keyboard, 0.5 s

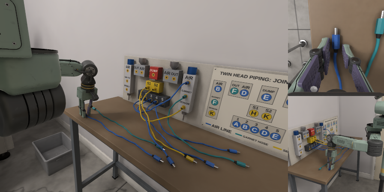R -290 331 688, -15 98 13, 63 0 78, 24. Base. Camera 353, 2 29 96, 100 -8 0

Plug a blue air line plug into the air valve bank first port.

> x24
